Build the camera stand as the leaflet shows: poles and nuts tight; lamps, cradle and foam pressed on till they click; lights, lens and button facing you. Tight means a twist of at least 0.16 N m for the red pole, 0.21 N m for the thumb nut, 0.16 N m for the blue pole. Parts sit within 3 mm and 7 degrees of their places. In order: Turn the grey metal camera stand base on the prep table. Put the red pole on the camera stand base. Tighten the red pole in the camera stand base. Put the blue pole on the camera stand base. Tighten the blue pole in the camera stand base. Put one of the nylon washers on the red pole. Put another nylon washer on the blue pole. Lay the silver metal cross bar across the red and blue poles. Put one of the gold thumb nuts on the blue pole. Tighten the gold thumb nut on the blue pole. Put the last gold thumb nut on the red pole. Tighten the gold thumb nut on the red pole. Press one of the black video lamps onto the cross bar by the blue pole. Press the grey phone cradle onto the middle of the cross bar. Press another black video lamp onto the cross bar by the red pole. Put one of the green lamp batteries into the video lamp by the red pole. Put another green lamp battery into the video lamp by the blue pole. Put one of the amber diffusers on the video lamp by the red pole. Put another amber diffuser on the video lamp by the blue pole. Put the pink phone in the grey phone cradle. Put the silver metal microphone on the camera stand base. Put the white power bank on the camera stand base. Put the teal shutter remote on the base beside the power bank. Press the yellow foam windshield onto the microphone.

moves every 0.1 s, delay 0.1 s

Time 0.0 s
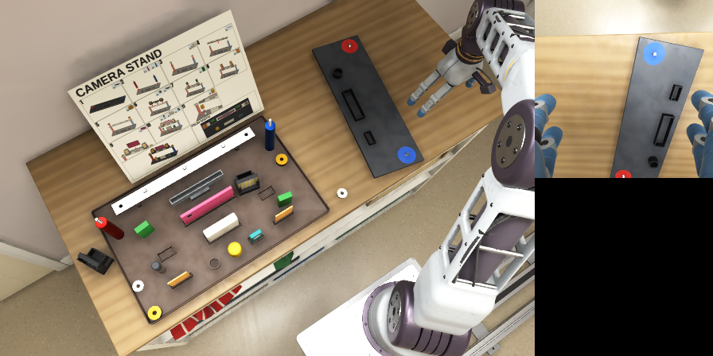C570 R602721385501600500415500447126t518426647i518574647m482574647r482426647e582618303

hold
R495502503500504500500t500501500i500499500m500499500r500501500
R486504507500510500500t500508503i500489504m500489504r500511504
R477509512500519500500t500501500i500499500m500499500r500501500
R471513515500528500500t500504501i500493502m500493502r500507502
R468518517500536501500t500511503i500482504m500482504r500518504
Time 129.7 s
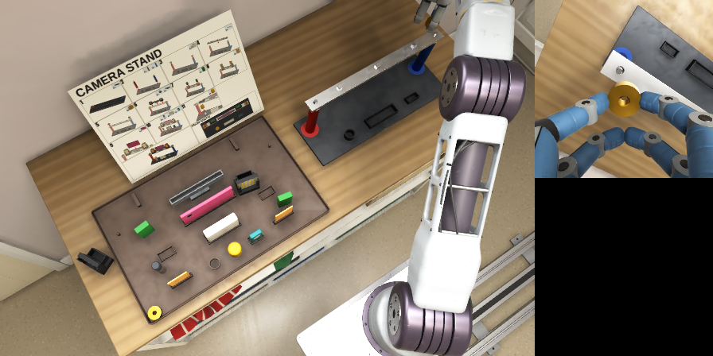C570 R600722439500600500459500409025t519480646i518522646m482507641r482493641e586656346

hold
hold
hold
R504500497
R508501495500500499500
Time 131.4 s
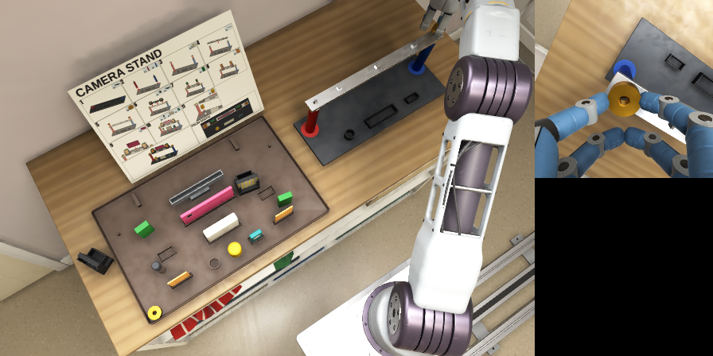C570 R605726437502600500459501409025t519480646i518522646m482507641r482493641e587654345

R500505500
R500504500
R500505500
R500505500
R500504500
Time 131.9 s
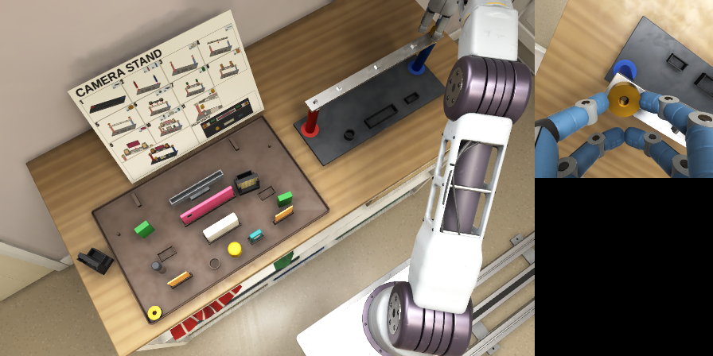C570 R605728438502600500459501409025t519480647i518521646m482507641r482493641e587654345

R500500500
hold
hold
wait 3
R502500501500511501500
R503500503500524503500
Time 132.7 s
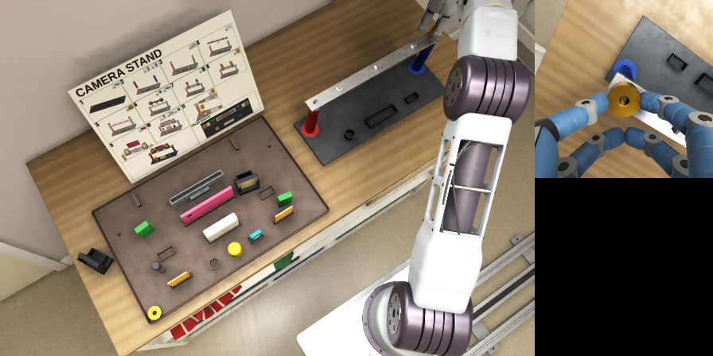C570 R605728438502600500458501409025t519480647i518521646m482507641r482493641e587655345

R505500504500540502500
R506500505500551501500
R508500504500557501500
R509500503500558501500
R509500501499559501500
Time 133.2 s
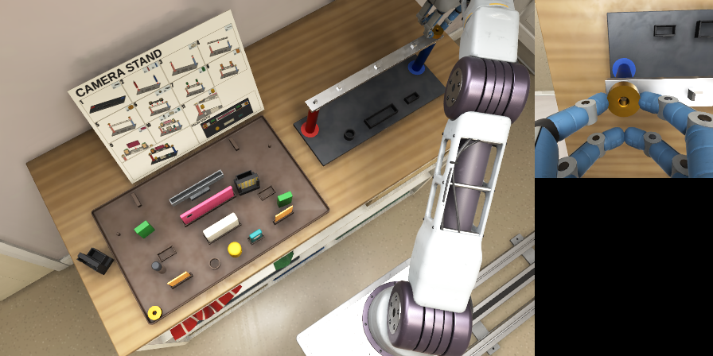C570 R608728440500600501406500466025t518480647i518521646m482507641r482493641e589659347

R509500499499559500500
R508500497500559500500
R507500496500558500500
R506500494500558501500
R505500493500559501500
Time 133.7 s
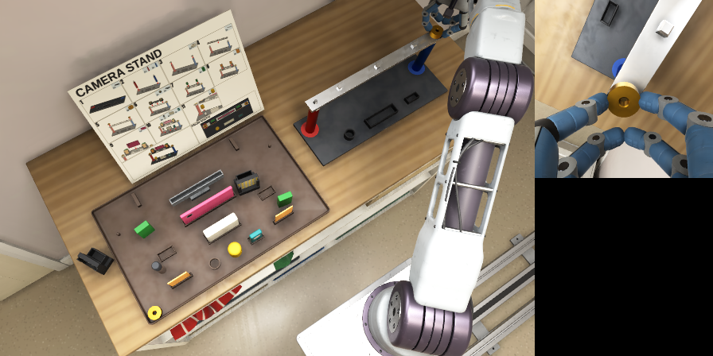C570 R612728439501600500423501563025t518480647i518521646m482507641r482493641e592658347

R503500492500559501500
R501500492500559501500
R499500492500559501500
R498500492500559501500
R496500492500558500500
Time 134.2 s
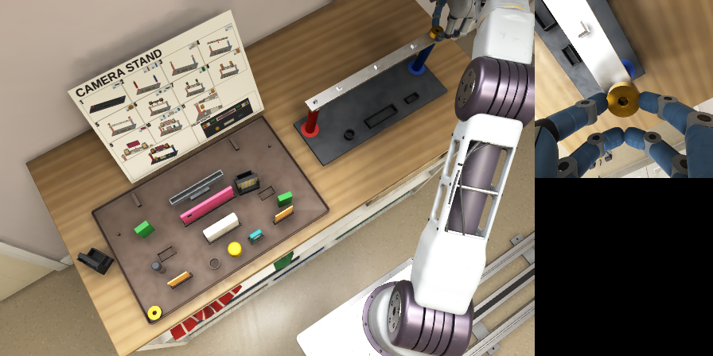C570 R614728435500600500515500599025t518479647i518521646m482507641r482493641e592653343

R494500493500558500500
R492500495500559500500
R491500496500559501500
R491500498500559500500
R490500499500559500500
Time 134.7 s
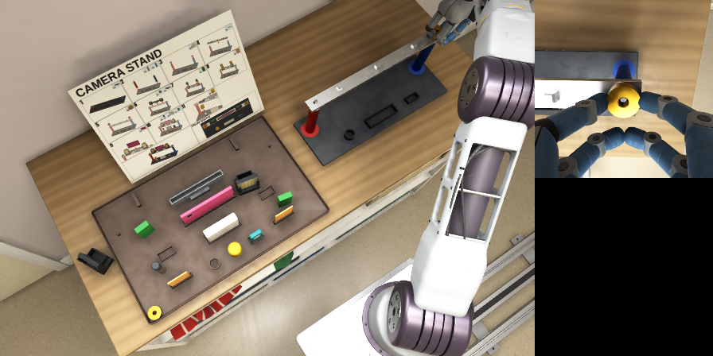C570 R611728431500600500593500538025t518479647i518521646m482507641r482493641e590649340

R490500501500558500500
R491500503500558500500
R491500505500559500500
R492500506500559500500i499483494
R494500508500558500500
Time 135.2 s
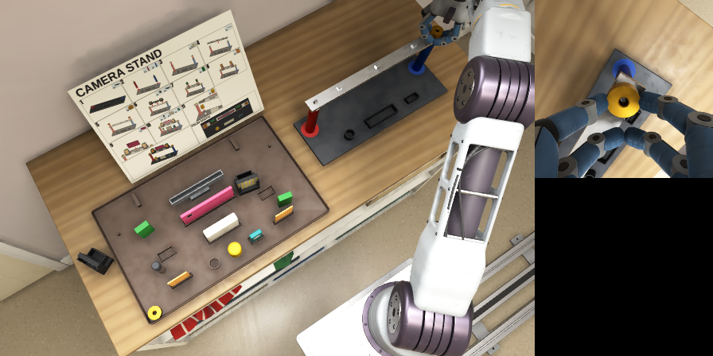C570 R606728432500600500580500440025t518480647i518521646m482507641r482493641e588649341

R496500509500557500500
R497501508500548500500
R499500506500537500500t500513495i499482494
R500500503500521500500i499482494
Ri499482494
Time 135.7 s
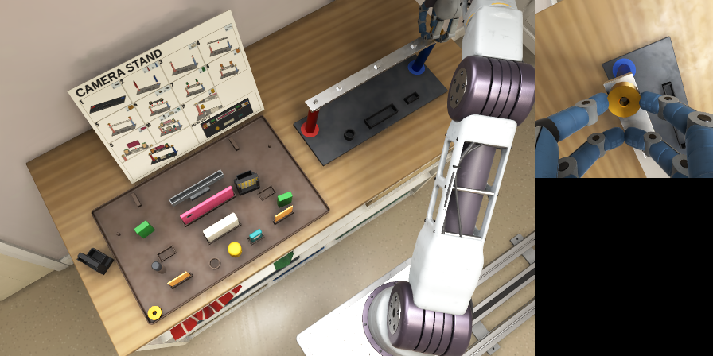C570 R604728435500600500510500400025t518480647i518521646m482507641r482493641e587652343

Rt501513495i499482494
Ri498482494
Rt501510497i499486496
R501501501500502500500t500503499i500495499m500499500r500501500
R501501501500503500500t499500500i500501500m500501500r500499500
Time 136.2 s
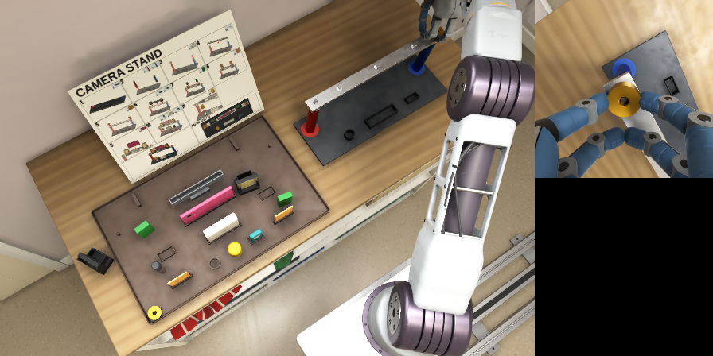C570 R604728435500600500507500400026t518480647i518522646m482507641r482493641e587652343

R501501500500501500500t499499500
R500500499500496500500t500499500m500501500r500499500
R500499498500487500500t500499500i500501500m500501500r500499500
R501497497500476500500t500497499i500503499m500503500r500497500
R502498495501462500500t500493499i500507499m500512502r500488502
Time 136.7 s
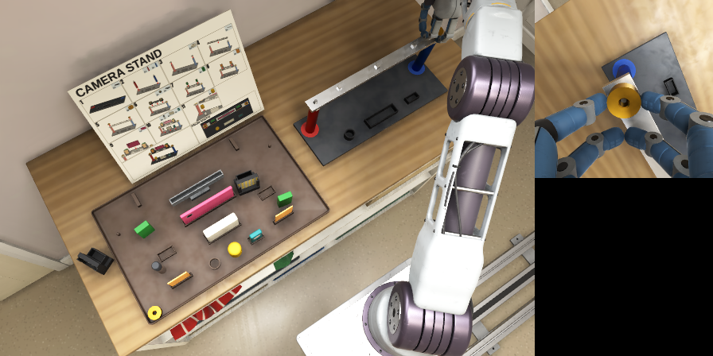C570 R605728435500600500517500401030t518477647i518524647m482508642r482492642e588652343

R503499493501450500500i500507500m500515504r500485504
R505499492500443500500t501497501i500504501m500514504r500486504
R507499494500442500500t501500501i500500501m500510503r500490503
R508500496500442500500i500498500
R508500497501442500500t500501500m500503501r500497501
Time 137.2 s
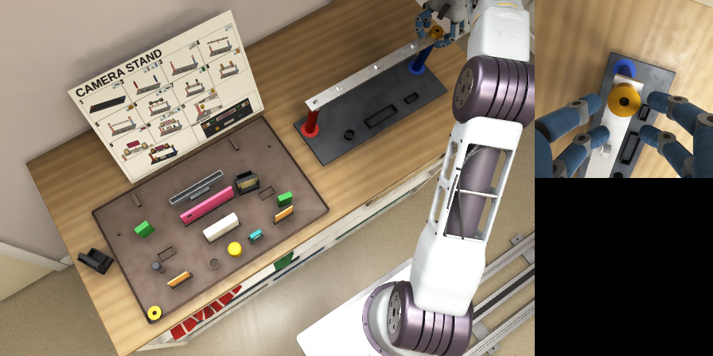C570 R607727432500600500588500453042t519472647i518530647m482525646r482475646e589649340

R508500499501441499500
R509500501500441499500i500499500m500501500r500499500
R508500503500442500500m500501500r500499500
R508500504500442500500
R507500505501442500500
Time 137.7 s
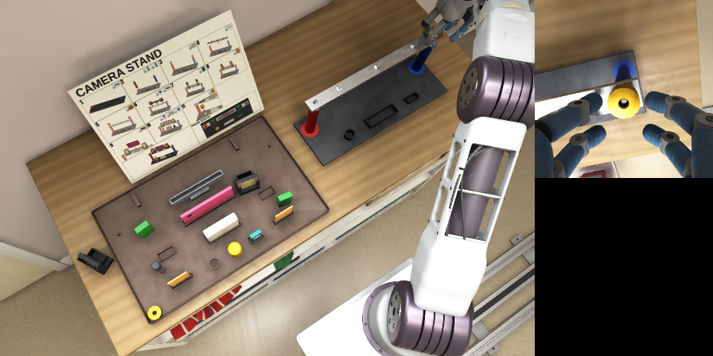C570 R611727432500600500585500552040t518472647i518528646m482527646r482473647e591650341

R506501507500442500500
R504500508500442500500
R502500509500442499500
R500500509501442499500
R498500509501441500500
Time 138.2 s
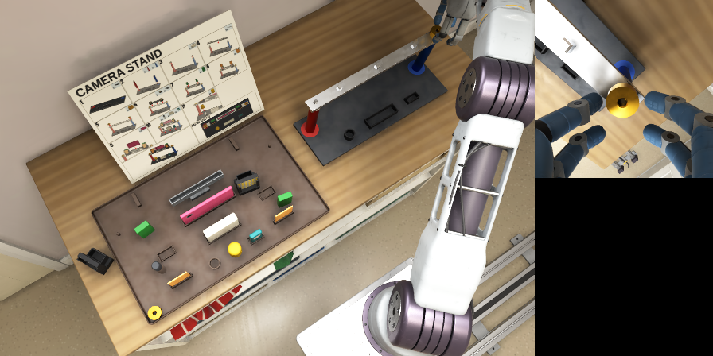C570 R613727436500600500499500600039t518472647i518528646m482527646r482473647e592655344

R496501508500441500500
R495500507500442500500
R494500506500442500500
R493500505501442500500
R492500503501442499500
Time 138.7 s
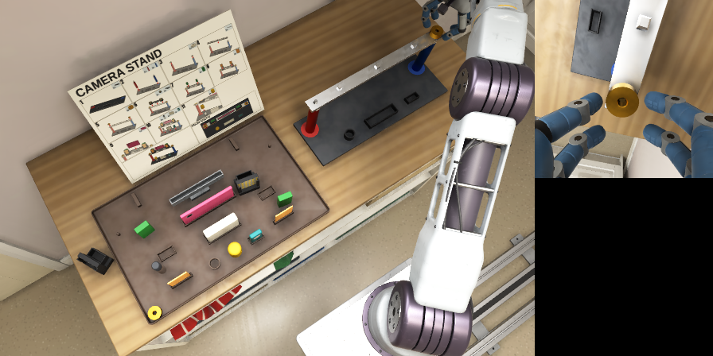C570 R611728439500600500414500550039t518472647i518528646m482527646r482473647e591660347

R491499501501442499500
R491501500500442499500
R491500498500442500500
R492500496500442500500
R493500495500443500500
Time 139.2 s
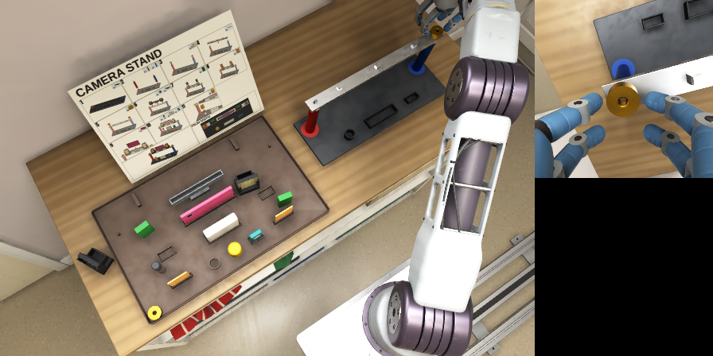C570 R607727439500600500412500452039t518472647i518528646m482527646r482473647e589658347

R495502495500452500500
R497502495500464500500
R499501497501480500500
R500501499500492500500
hold
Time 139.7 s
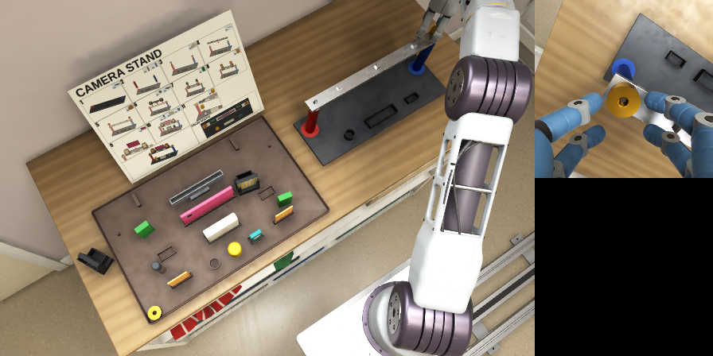C570 R605728437500600500459500409039t518472647i518528646m482527646r482473647e588655345

R500501500500500500500
hold
hold
R500500500500502500500t500502500i500499500m500499500r500502500
R499500500500503500500t500506500i500495500m500495500r500505500
